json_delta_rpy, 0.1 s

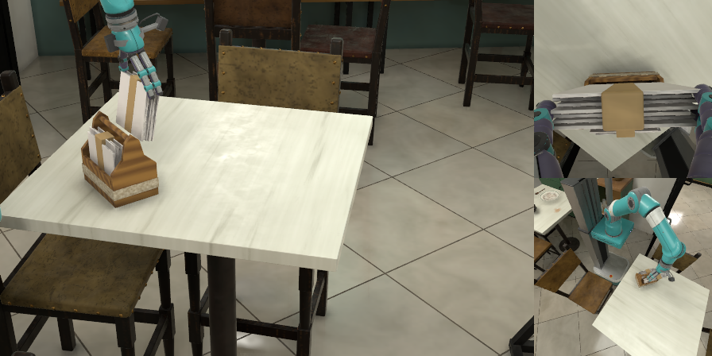R 506 -264 983, 12 -14 -98, -74 -67 0, 106, tips 0 -65 121, 10 64 122, -10 65 121. Camera -909 -674 1554, 87 9 -48, 11 -99 1

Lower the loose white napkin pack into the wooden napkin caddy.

{"arm": {"position": {"x": -2.4, "y": 5.3, "z": -6.0}, "rotation": {"roll": 0.5, "pitch": 0.1, "yaw": 0.0}, "grip": 0.95}}
